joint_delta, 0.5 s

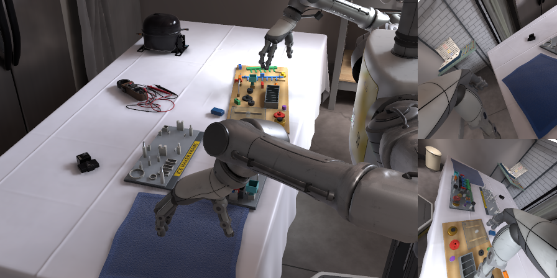R joints -40 68 56 127 106 -81 -32, 324 -555 207, -1 -6 -100, 72 69 -4, 104, tips 9 -10 133, 26 112 135, 7 113 135, -11 43 72. L joints 64 109 -59 131 -99 55 -131, 453 357 257, 0 0 -100, -100 0 0, 104, tips 9 10 133, 25 -112 135, 6 -113 135, -11 -113 131. Torso joints 660. Base. Camera 327 1006 875, 13 -83 -54, -99 -15 -1

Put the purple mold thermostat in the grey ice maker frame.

R473466556490564458450500t500500500m500500500r500500500 L500498500499498500501500 T501 B500500500
